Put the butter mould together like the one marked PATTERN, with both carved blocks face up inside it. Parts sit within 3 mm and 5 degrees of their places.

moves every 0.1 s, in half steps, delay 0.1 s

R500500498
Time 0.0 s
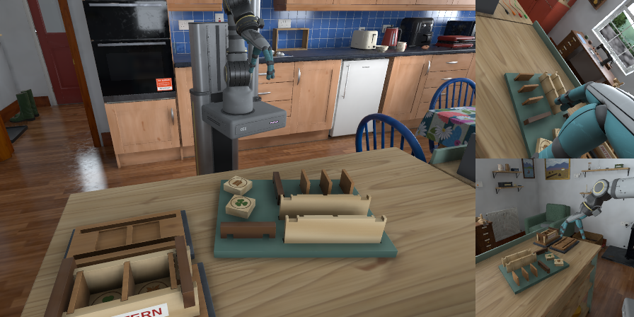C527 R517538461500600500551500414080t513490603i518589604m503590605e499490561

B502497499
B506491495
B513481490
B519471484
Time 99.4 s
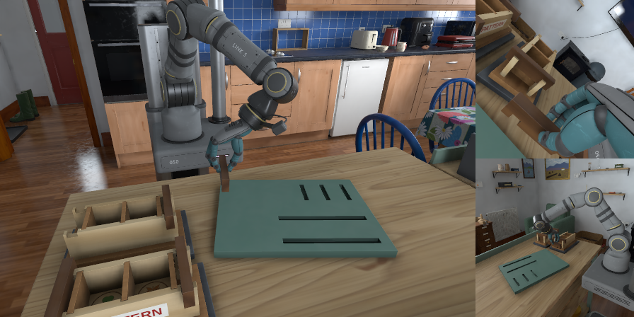C527 R490578393490600499401490491011t513528604i518551605m503552605e470503448

R363476433498486514500
R362476435498488514500
R362476435496486514500
R362476435496488514500
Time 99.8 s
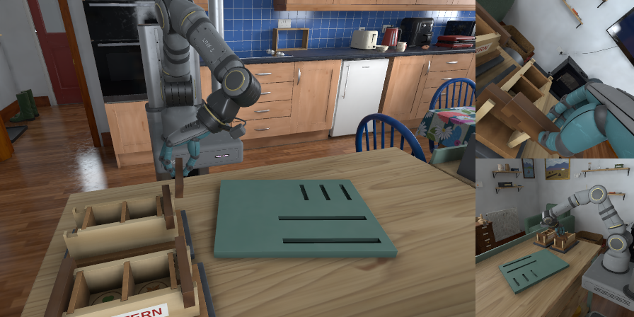C527 R467574382483598497403482483011t513528604i518551605m503552605e463500450

R362478435496488514500
R362482435496488514500
R364490435497488512500
R370500437496490509500e462512478
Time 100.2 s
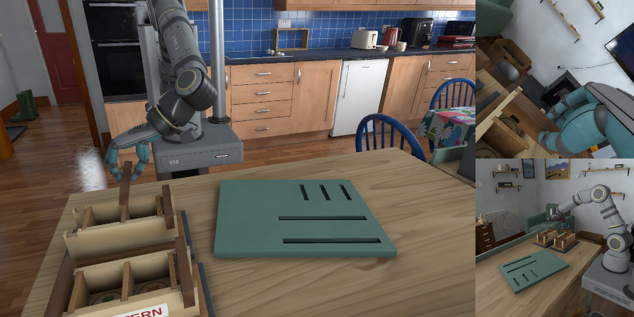C527 R444571371476597494406475477011t513528604i518551605m503552605e458499450

R388520446
R412538456
R447548474
R476544488
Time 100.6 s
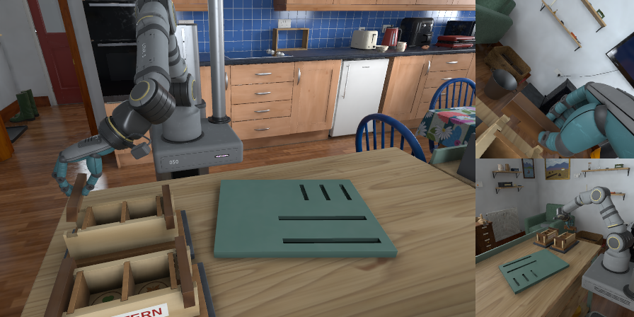C527 R425574362473596492408472474011t513528604i518551605m503552605e452502446

R495530497
hold
hold
hold
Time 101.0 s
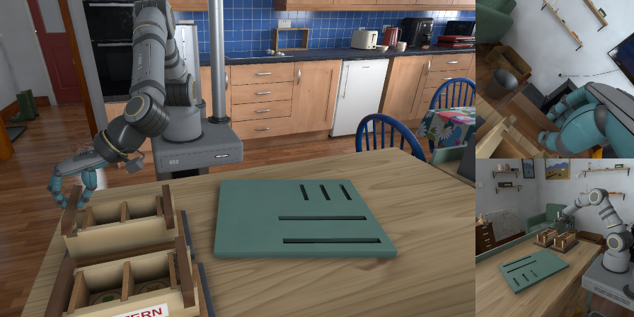C527 R424579361473596492408471474011t513528604i518551605m503552605e451504443

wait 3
R500500500
hold
hold
R500502500499502502500
R502506499497504505500t502513496m501496499
R502512499494506509500
R502514499
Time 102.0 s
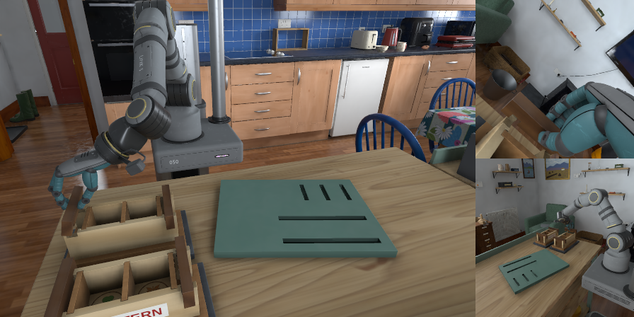C527 R424580361471595491408470476011t513528604i518551605m503552605e452504443

R501514498
R500514500
R500514500
R500514500
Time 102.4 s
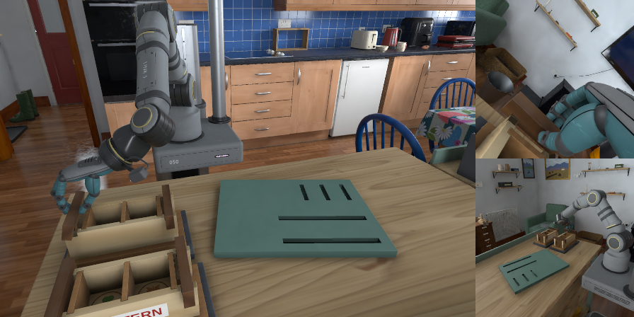C527 R424582361469594490408467478011t513528604i518551605m504552605e453506441

R500514500
R500512500
R500508500501500498500
R499504498502500492500
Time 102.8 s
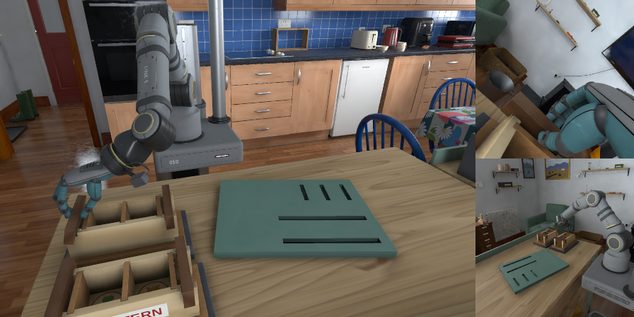C527 R424585361469594490408467478011t513528604i518551605m504552605e453506440

R499502498505500483500
R494504498507500473500
R492506498509500465500
R490508497509500465500
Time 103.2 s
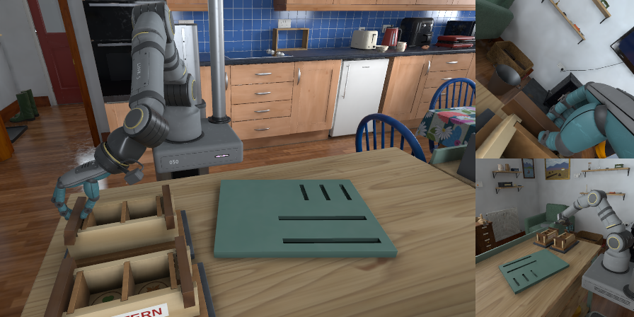C527 R424585361481598493405480477011t513528604i518552605m504553605e450506441

R491508496508500471500
R495506497505500481500
hold
R498504499
